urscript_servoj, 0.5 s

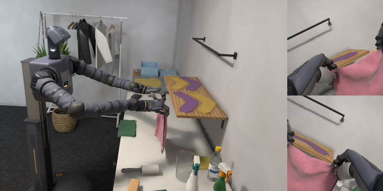R joints 74 34 -79 73 15 -21 76, 792 -128 432, 59 33 -74, 76 9 65, 0, tips 16 44 123, 21 57 126, 4 55 125, -12 56 120, -27 53 109. L joints 63 22 -64 80 -3 -50 78, 769 66 431, 65 -18 -74, -76 -9 -65, 0, tips 17 -45 122, 21 -57 126, 4 -55 125, -12 -56 120, -27 -53 108. Torso joints 769. Base. Camera 787 -1481 1042, -9 93 -35, 99 12 6
servoj([1.2943, 0.5852, -1.3718, 1.2679, 0.2609, -0.3726, 1.3199]) # right
rq_move(255) # right
set_thumb([0.016, 0.044, 0.123]) # right
set_index([0.021, 0.057, 0.126]) # right
set_middle([0.004, 0.055, 0.125]) # right
set_ring([-0.012, 0.056, 0.120]) # right
set_little([-0.027, 0.053, 0.109]) # right
servoj([1.1035, 0.3803, -1.1094, 1.4023, -0.0530, -0.8679, 1.3574]) # left
rq_move(255) # left
set_thumb([0.017, -0.045, 0.122]) # left
set_index([0.021, -0.057, 0.126]) # left
set_middle([0.004, -0.055, 0.125]) # left
set_ring([-0.012, -0.056, 0.120]) # left
set_little([-0.027, -0.053, 0.108]) # left
set_torso([0.769])
set_base([0.000, 0.000, 0.0000])

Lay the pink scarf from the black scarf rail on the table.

servoj([1.1855, 0.5842, -1.2958, 1.2688, 0.1484, -0.3522, 1.3435]) # right
set_thumb([0.019, 0.065, 0.112]) # right
set_index([0.020, 0.040, 0.119]) # right
set_middle([0.004, 0.050, 0.122]) # right
servoj([1.0498, 0.3779, -1.1305, 1.3972, -0.1247, -0.8508, 1.4189]) # left
rq_move(254) # left
set_thumb([0.018, -0.065, 0.112]) # left
set_index([0.020, -0.041, 0.119]) # left
set_middle([0.004, -0.049, 0.122]) # left
set_little([-0.028, -0.053, 0.108]) # left
